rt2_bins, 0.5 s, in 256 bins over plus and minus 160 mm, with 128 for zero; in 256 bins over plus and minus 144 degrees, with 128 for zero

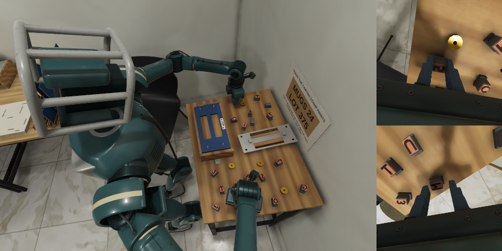R 362 -242 50, 0 0 -100, 88 -48 0, 37. L 513 254 29, 0 1 -100, -4 -100 -1, 23. Base. Camera 246 -364 856, 0 55 -84, 97 -22 -14

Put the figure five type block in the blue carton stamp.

0 128 128 128 128 128 128 170 101 115 197 128 128 112 223 128 128 128
